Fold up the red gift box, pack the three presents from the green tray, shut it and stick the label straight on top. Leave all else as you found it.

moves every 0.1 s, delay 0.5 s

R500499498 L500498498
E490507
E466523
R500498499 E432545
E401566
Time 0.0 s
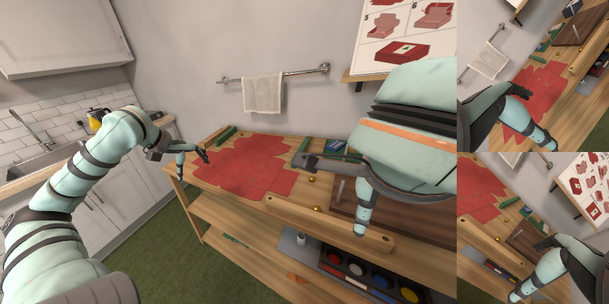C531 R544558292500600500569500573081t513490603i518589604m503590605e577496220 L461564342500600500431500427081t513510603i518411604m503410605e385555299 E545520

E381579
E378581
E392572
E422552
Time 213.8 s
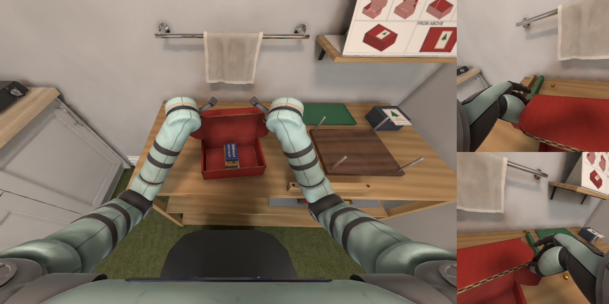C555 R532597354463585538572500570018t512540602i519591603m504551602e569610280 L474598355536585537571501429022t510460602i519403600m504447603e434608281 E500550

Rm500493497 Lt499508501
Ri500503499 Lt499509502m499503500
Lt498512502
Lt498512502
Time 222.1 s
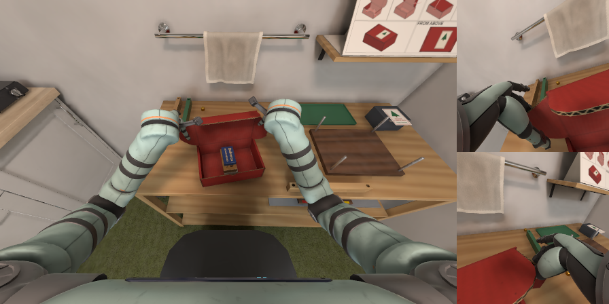C555 R530598354461584538573502569032t510528606i519604597m505540599e569610280 L461597345520593532551517416060t505500605i520398598m503458603e417607276 E500550

Lt504483496
Lt505483496m500507494
Lt505483496m501509493
hold
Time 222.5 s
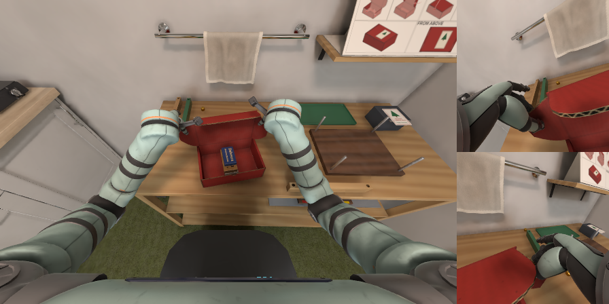C555 R530598354461584538573502569031t511528606i519604597m506540599e569610279 L461597345520593532551517416034t508477605i520398598m505461600e417607276 E500550

R501499499 L501498498501498500500t505483495m500509493
L503498496501492500500
R502498500500501500500 L505498495500486500500e528509501
R502498501500502500500 L507498497500484500500
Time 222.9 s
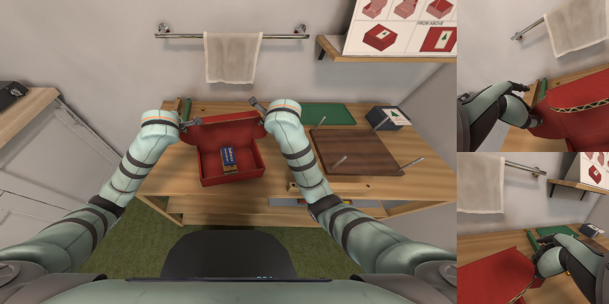C555 R530598354461584538573502569031t511529606i519604597m506541599e569610280 L461597345520593532551517416030t509472605i520398598m503460600e417607276 E500550

R502499502501502500500 L507499501500484500500
R503499503501502500500 L507499503500485499500
R503498503500503500500 L507499504501487498500
R502498503500504500500 L508499506501490495500
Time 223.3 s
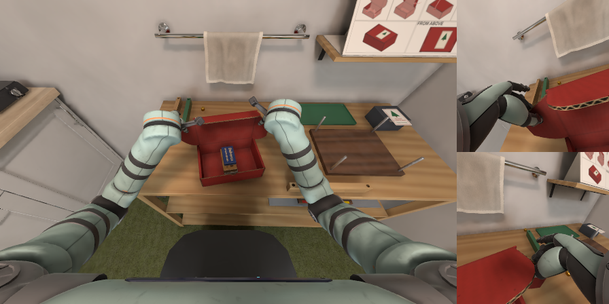C555 R530598354461584538573502569031t511529606i519604597m506541599e569610280 L462597344519592533556518419030t510471605i520398598m505459600e420608276 E500550

R502498503500504500500 L508498507501493493500
R502499504500503500500 L508499508501495492500
R502499503500502500500 L506499507502497493500
L504499503
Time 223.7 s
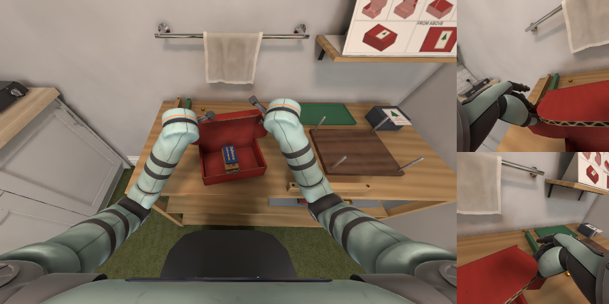C555 R531598356462584540575502567031t511529606i519604597m506541599e569609280 L464598345512593536573517434030t509470605i520398598m505458600e434611277 E500550

R500498499500501500500
hold
hold
R499499498501495500500 L504498494500499498500
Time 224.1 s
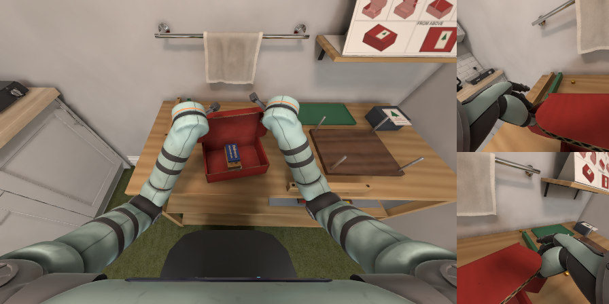C555 R533598358465584542578502562030t512529606i519604597m506541598e567609281 L467598348516591538581510443030t508470605i520398598m505457600e442611278 E500550

R499499498501490499500 L506499490501498496500
R500499498500488500500 L508499490502498496500e504503495
R500498499500488500500 L509499492501499496500e503502497
R499498499500489500500 L509499495501500495500
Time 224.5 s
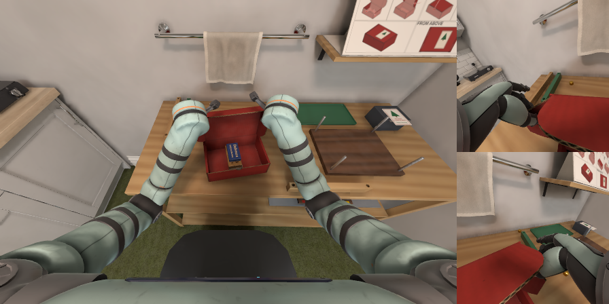C555 R533598358465584542579502561030t512530606i519604597m506541598e567609281 L468598349518590540582508443030t508470605i520398598m505457600e441610278 E500550

R497498499500491500500m499495498 L509499498502501495500
R496498499500493501500 L509499500502502495500
R496499500500495501500t497506498 L508499502501502495500
R496499501500499501500 L507498506501503496500
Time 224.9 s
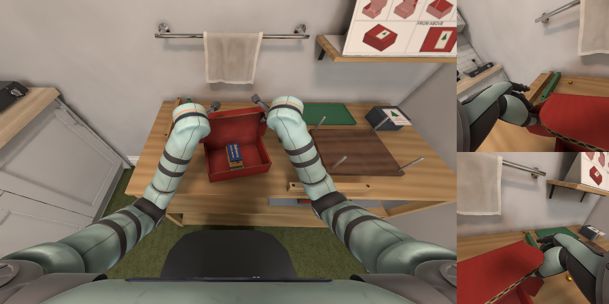C555 R533598358461584538571501570030t513530606i519604597m506541598e572608281 L470598347521589541584506445029t509469605i520398598m505458599e444612276 E500550

R496499501500502500500 L507498510502505497500m499506498
R495499501500504500500 L505498513502506497500
R494499502500505501500 L502499514501506498500t497489496m500506498
R494499502500505501500e493499504 L500499514500507499500t497491497e481490513
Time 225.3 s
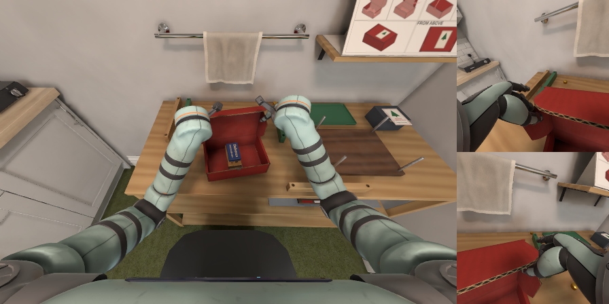C555 R532598358457584533561501579030t514530605i519604597m506542598e577607281 L473598346527586543583501444028t512468605i520398598m505458599e444612275 E500550

R494499502500506501500e493499504 L499499514500507499500t496493497m501508496e480489512
R495499502500505501500 L500498513500506498500t494494498e483490510
R495499501500504501500m499497499 L501498511500506498500e486491508
R496499500t497505499
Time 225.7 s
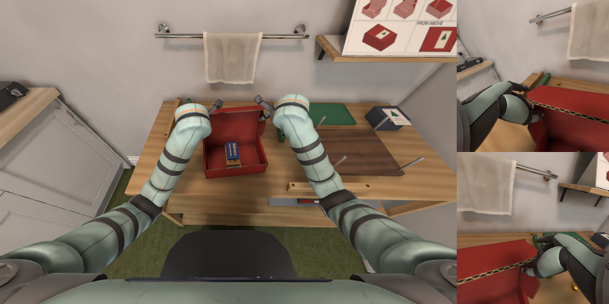C555 R531598359458584533563501578030t515530605i519604597m506542598e575606282 L475598350533584543580499440026t516466604i520398598m504457600e440610278 E500550

L502497501
R498498499501500501500
hold
R498499499
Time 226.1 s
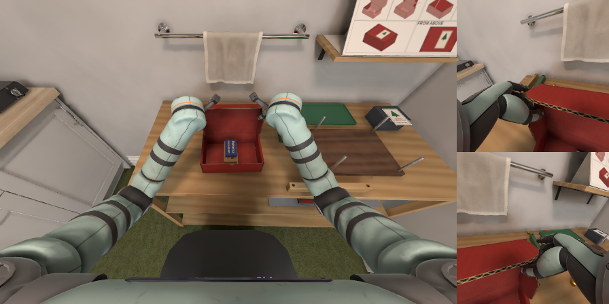C555 R531598360461584537569501572031t516530605i519604597m506542598e572606283 L475598357536585540575499434026t518465604i520398598m506455601e433606283 E500550

Rt500497500m499497500
Rt500495500
Rt499490501
Rt497488501m499497500
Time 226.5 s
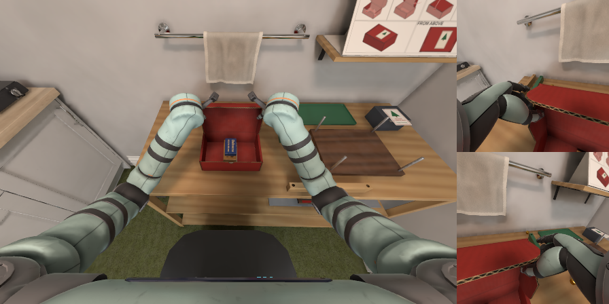C555 R530598361462584538571501570031t516529606i519604597m506542598e571606284 L474598358537585539573499432027t517466604i520398598m506455601e432605284 E500550

Rt497488501
Rt497488500m499497500
Rt498488500
Rt499488499m500497500
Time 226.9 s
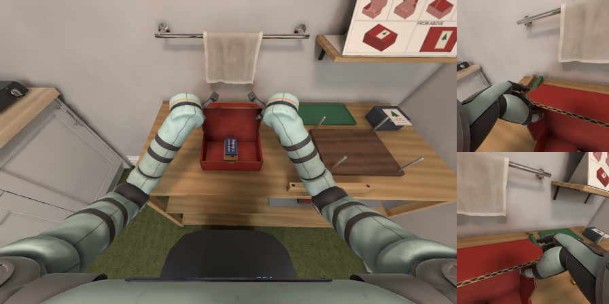C555 R530598361461584538571501571035t518526606i519604597m505541598e571606283 L474598358537584539573499432026t517465604i520398598m506455601e432605284 E500550

Rt500487499m500497500 L502498498501501499500
Rt500488498 Lt497491497
Rt500488497m500498500 Lt499489496m499508496
Rt500491497m500500501 Lt500488496
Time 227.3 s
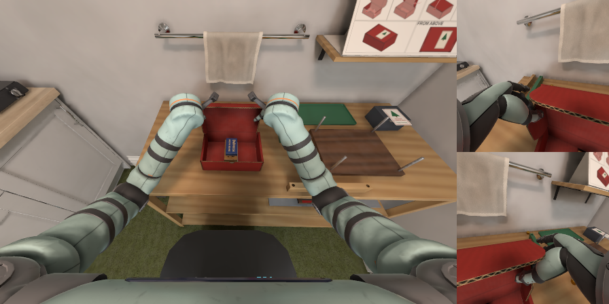C555 R530598361461584538571501571047t515512607i519604597m504540598e571606283 L475598358537584539573499432026t516465604i520398598m506455601e432605284 E500550

Rt500491497m500502502 Lt500488496
Rt498494498m500503502 Lt499506502m498506500
Rt497497499m500504503 Lt498512501m498505500
Rt497498500m500504503 Lt498514501m498505500
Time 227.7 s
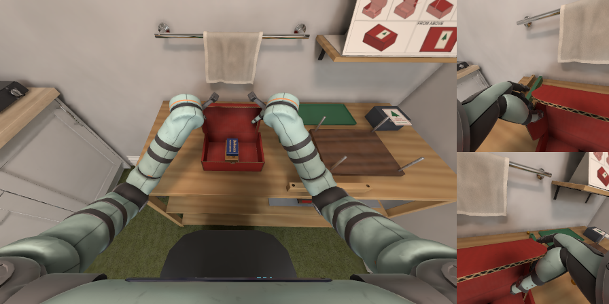C555 R530598361461584538571501571061t514498606i519604597m504538599e571606283 L475598358538584539573499432026t516465604i520398598m506455601e431605284 E500550

Lt497521502m499506499
Rm500502501 Lt496523501m499507498
Rt499496498m500499499 Lt497523499m500507496
Rt499494497m500497498 L500499499t497521496m500505496
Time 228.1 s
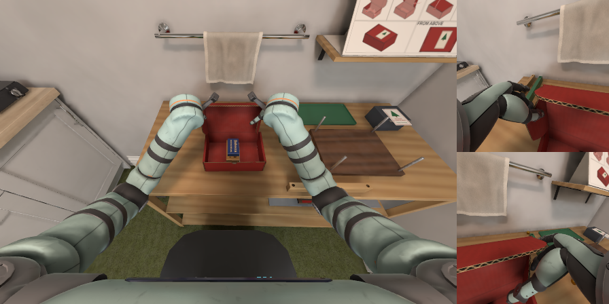C555 R530598361461584538571501571071t514488603i519604597m504540601e571606283 L475598358538584539573499432027t517467605i520398598m505456602e431605284 E500550

Rt499494497m500495497 Lt497521495m501500498
Rt499494497m500495497 Lt498518494m500496499
Rm500495497 Lt498512496m500494500
Rm500495497 Lt499509496m501494500
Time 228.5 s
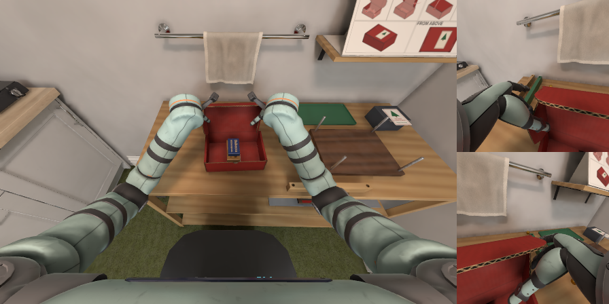C555 R530598361461584538571501571075t511486602i519604597m504544603e571606284 L475598358538584539573499431050t513493607i520398598m503462601e431605284 E500550

Lt499508496m501495502
Lt499507496m501499502
Rm501499499 Lm500505500
Rm500501500 Lm500505500
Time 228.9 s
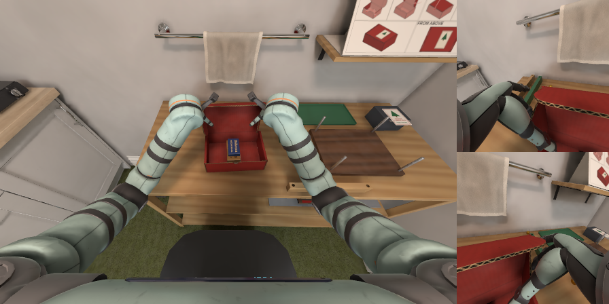C555 R530598361461584538571501571080t510480599i519604597m504541601e571606283 L475598358539584539573499431071t510513602i520398598m504460600e431605284 E500550

Ri500495503m500503502 Lm499506500
Ri499496503m500504503 Lm499506499
Ri499496503m500504503 Lm500507498
Ri499495502m500504502 Lm501507495
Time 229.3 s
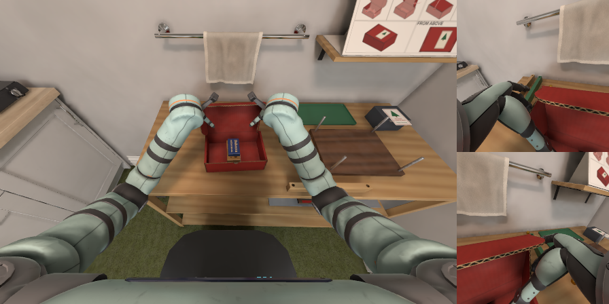C555 R530598361461584538571501571080t510478598i519604597m503538600e571606283 L475598358539584539573499431081t509523597i520398598m504455602e431605284 E500550

Ri500495503m501501501
Ri500498501m501498499 Lm500502497
Ri500498501m501495497 Lm499498498
Ri500498501 Lm500495500
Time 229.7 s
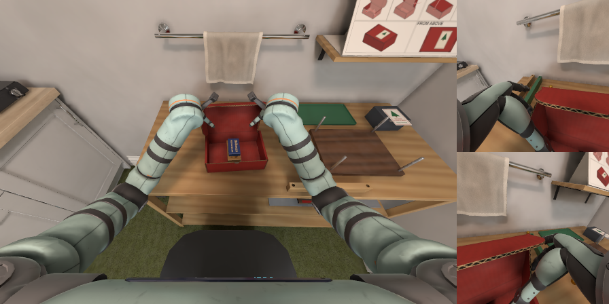C555 R530598361461584538571501571080t510478598i518599600m503542602e571606284 L475598358539584539573499431081t509523597i520398598m503460602e431605284 E500550

Rm500495497 Lm499494501
Ri500498501m500495497 Lm498493503
Ri500498501m500495497 Lm498496503
Ri500497501 Lm500502501
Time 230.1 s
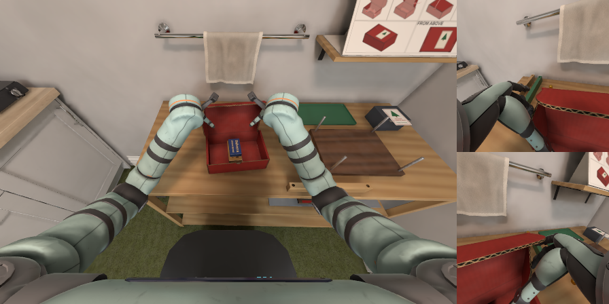C555 R530598361461584538571501571079t510478598i518595601m504543602e571606283 L475598358539584539573498431081t509523597i520398598m504462599e431605284 E500550

Ri500499501m500498499 Lm501505500
Rm500501501 Lm502505500
Ri500499500m500503502 Lm501506499
Ri500499500m500505503 Lm501507498
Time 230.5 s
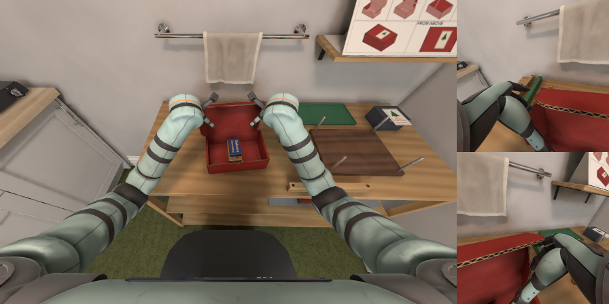C555 R530598361461584538571501571076t510478598i518593603m504540600e571606284 L475598358539584539573499431081t509523597i520398598m503455601e431605284 E500550

Ri500501499m500505503 Lm501508496
Rm499505503 Lm500508494
Ri500503499m499502502 Lm500504496
Rm499499500 Lm499500498
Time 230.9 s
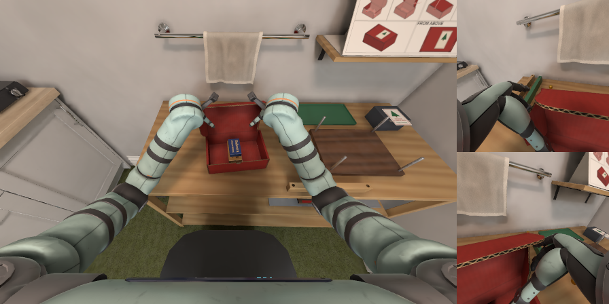C555 R530598361461584538571501571074t510478598i518591603m505538599e571606283 L475598358539584539573498431081t509523597i520398598m503457603e431605284 E500550

Rm500495498 Lm501495500
Ri500502499m500495497 Lm500493502
Rt500501501m500495497 Lm499492504
Rt500502501m501495497 Lm500492505
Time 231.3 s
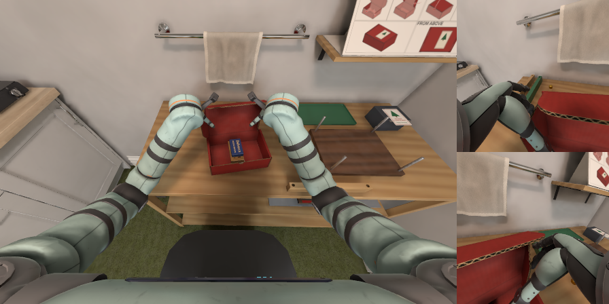C555 R530598361461584538571501571075t510478598i518588605m504544603e571606284 L475598358539584539573498431080t509523597i520398598m505464599e431605284 E500550

Rm501495497 Lm499497503
Lm499502501
Rt500499499m500498498 Lm499506499
Rt500498499m500501500 Lm499507498
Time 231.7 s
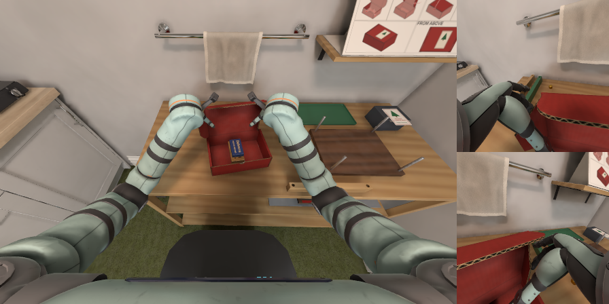C555 R530598361461584538571501571074t510479598i518589604m503541601e571606283 L475598358539584539573498431081t509523597i520398598m505458600e431605284 E500550

Rm500504501 Lm500508497
Rm500505502 Lm501509494
Rm499505503 Lm502508494
Lm501505495
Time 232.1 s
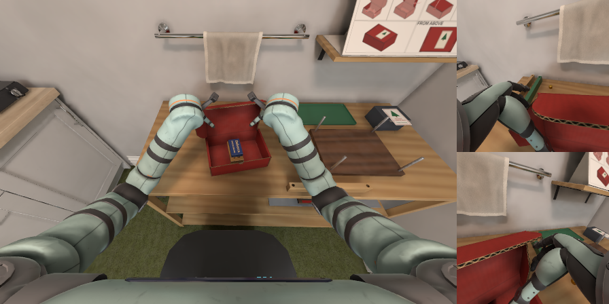C555 R530598361461584538571501571070t510480599i518588604m504538599e571606283 L475598358539584539573498431081t509523597i520398598m504455603e431605284 E500550

Rm499500501 Lm501501497
Rm500497500 Lm500496501
Lm500492504
Rm501496499 Lm500490506
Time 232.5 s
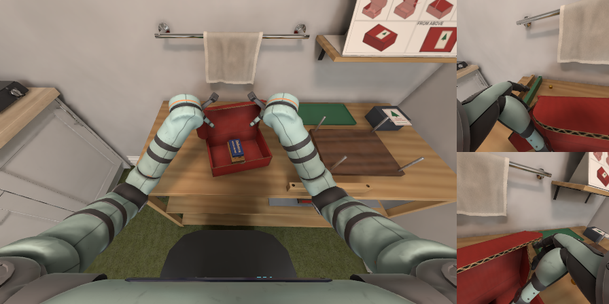C555 R530598361461584538571501571074t510478598i518588604m504542601e571606284 L475598358539584539573498431080t509523597i520398598m503463599e431605284 E500550

Rm501495497 Lt500499501m499496503
Rt500501500 Lt500497502m500501500
Lt499495503m500504499
Rt501500500m500499498 Lt500494503m500504498
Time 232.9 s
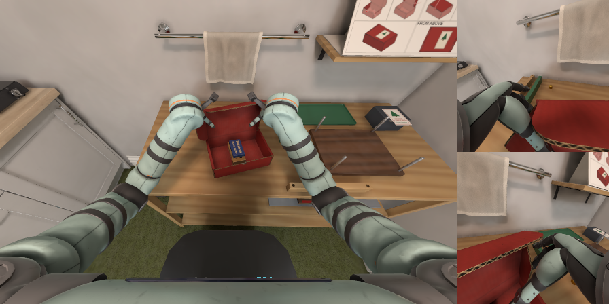C555 R530598361461584538571501571075t510478598i518589604m503542602e571606283 L475598358539584539573498431080t509523597i520398598m504462598e431605284 E500550

R505498500501495500500t500499500m500501499 L500498498t502494503m500506497
R511498503502487499500m500502500 L500497496501501501500t501498501m500507497
R513498505502484498500m500504502 L500497492502501502500t500501500m500507497
R508498503501490499500t500501500 L500497493t499502499
